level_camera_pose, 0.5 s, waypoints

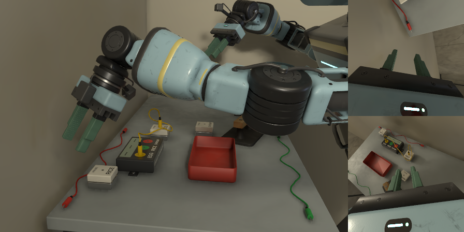R 129 133 1184, -59 68 -43, -59 0 81, 26. L -195 247 649, -47 85 -22, 66 18 -73, 46. Base. Camera 400, 0 29 96, 100 -1 0
R532533546441568457441500581026 L451562412453585478566518427046 B500500500

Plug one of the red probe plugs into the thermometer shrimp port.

R532533546441568458441499581026 L443586414449578464558500418046
